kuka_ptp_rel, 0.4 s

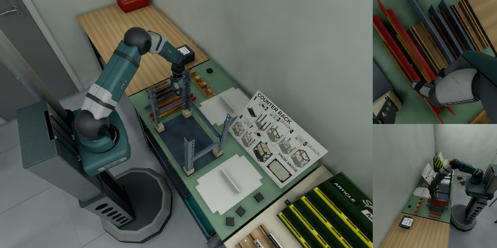R joints -29 55 87 39 -81, 533 226 930, 19 -57 -80, -28 75 -60, 0, tips 45 45 119, 21 47 121, 5 40 64. Torso joints 777. Base. Camera 164 -531 1908, 25 48 -84, 88 -47 0

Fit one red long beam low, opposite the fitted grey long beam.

PTP_REL {A1 -3.74, A2 -1.58, A3 7.93, A4 -6.72, A5 -29.90}
